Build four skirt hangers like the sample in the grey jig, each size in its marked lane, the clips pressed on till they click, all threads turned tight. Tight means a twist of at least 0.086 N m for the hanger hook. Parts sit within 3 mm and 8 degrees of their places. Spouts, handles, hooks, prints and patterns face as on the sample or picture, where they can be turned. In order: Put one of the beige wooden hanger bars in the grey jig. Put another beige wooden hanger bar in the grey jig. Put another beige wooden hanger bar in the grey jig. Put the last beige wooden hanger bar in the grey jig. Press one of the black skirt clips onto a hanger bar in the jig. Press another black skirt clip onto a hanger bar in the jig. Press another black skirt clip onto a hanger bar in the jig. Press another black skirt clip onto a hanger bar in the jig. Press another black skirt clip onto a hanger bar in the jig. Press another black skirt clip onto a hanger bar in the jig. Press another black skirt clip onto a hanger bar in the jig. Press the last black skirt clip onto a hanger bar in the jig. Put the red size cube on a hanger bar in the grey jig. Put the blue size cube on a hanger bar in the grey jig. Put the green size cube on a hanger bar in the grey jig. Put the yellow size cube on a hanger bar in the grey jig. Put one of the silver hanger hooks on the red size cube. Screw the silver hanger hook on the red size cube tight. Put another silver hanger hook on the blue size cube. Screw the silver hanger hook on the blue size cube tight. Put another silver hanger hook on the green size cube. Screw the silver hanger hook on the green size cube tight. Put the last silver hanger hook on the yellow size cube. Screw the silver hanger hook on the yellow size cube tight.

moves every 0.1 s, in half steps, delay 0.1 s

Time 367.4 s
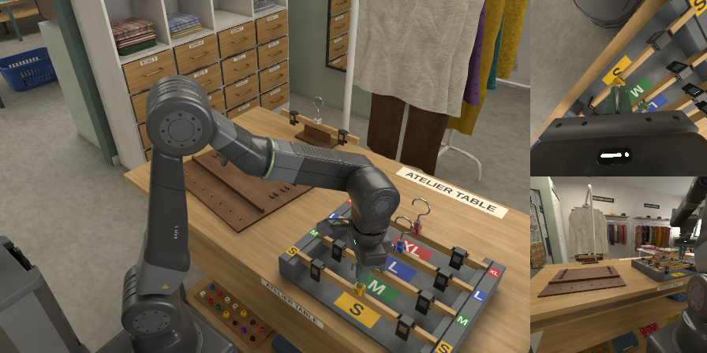C537 R543679394500600500500500600004e462575392

R496500502500604500500
R496500504500586500500
R496500504500562500500
R496500504500534500500
hold
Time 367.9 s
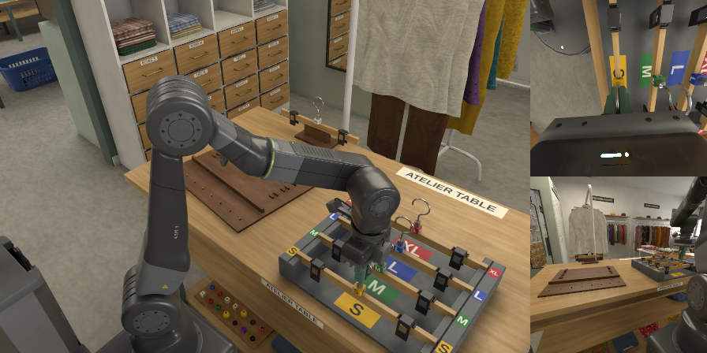C537 R543678394500600500569500572004e462575392

hold
R498498500500500500500
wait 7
R498498500500500500528
hold
hold
hold
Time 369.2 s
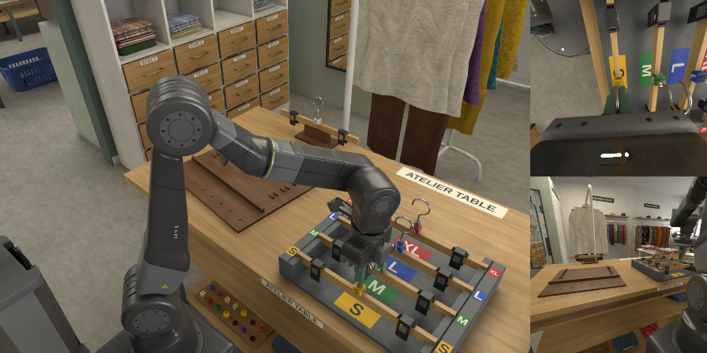C537 R543678394500600500570500571004e462575392

hold
hold
hold
hold
R498482502500504498500
R496460504
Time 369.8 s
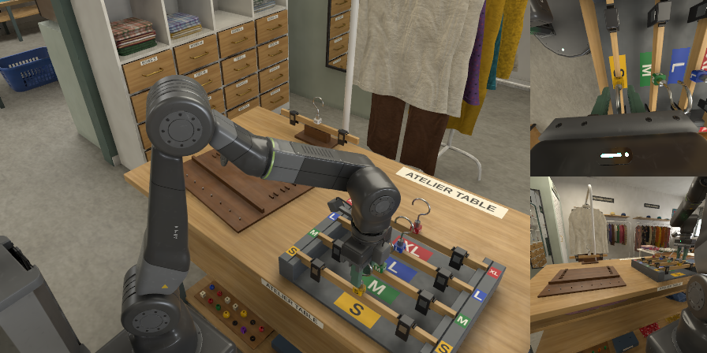C537 R543678394500600500571500571032e462575392

R496432504
R496412502500500500540
R492404500500500500540
R484406498500500500540
R460422496500500500540
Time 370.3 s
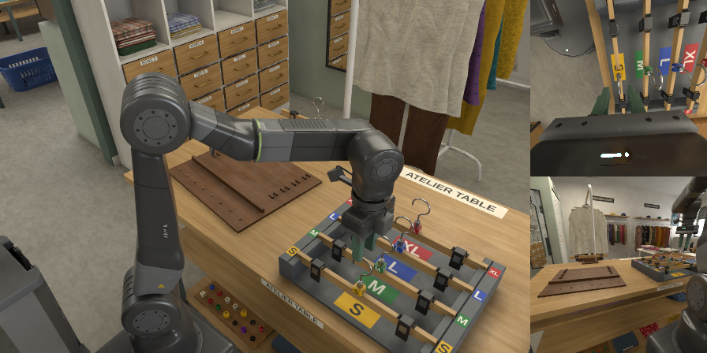C537 R541657395501600500572499570032e453572390

R438442496500500502540
R426462494500500502540
R426478494500500500539
R442486496
R462492498
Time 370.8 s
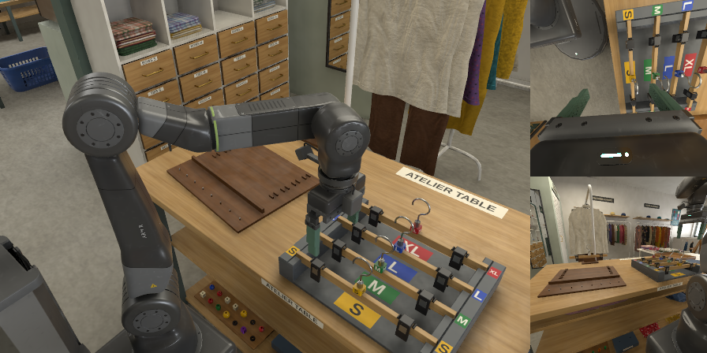C537 R524644393501600500572499570110e435570386

R482496498
hold
hold
hold
hold
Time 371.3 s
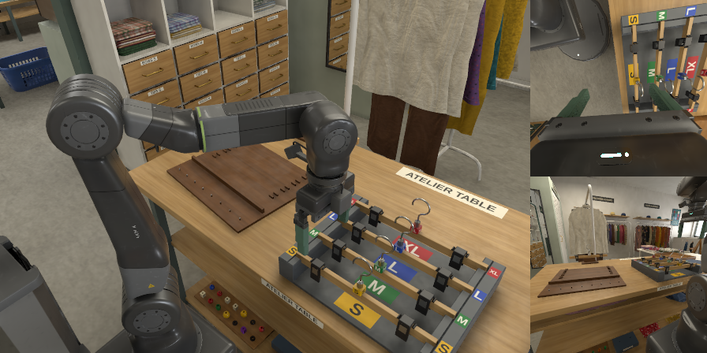C537 R521644393500600500572499570110e430570385

hold
R500500502
hold
hold
hold
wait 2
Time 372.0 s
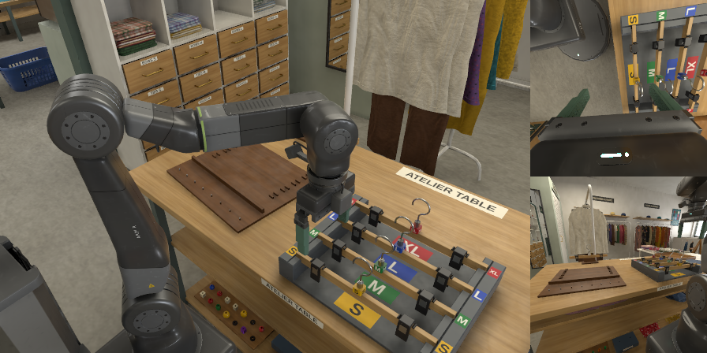C537 R521644393500600500572499570110e430570385

hold
hold
hold
hold
hold
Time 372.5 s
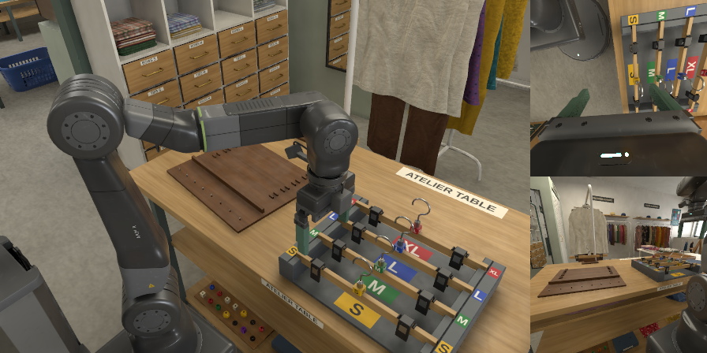C537 R521644393500600500572499570110e430570385

done
